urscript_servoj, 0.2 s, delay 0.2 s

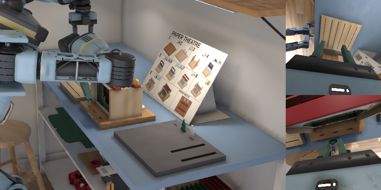R joints 114 14 -90 125 68 -96 105, 381 -3 875, 29 2 -96, 7 -100 0, 24. L joints 148 60 -105 114 107 -94 -34, 449 302 1002, -1 1 -100, 100 6 -1, 55. Torso joints 370. Base. Camera -74 -1633 1535, 36 86 -36, 93 -37 3
servoj([1.9916, 0.2508, -1.5792, 2.1756, 1.1908, -1.6802, 1.8338]) # right
rq_move(198) # right
servoj([2.5755, 1.0533, -1.8256, 1.9951, 1.8598, -1.6401, -0.5896]) # left
rq_move(129) # left
set_torso([0.370])
set_base([0.000, 0.000, 0.0000])

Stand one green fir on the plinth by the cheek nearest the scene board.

servoj([1.9533, 0.0982, -1.6292, 1.9811, 1.1295, -1.6287, 1.8079]) # right
rq_move(255) # right
servoj([2.5745, 1.0537, -1.8260, 1.9963, 1.8593, -1.6384, -0.5890]) # left
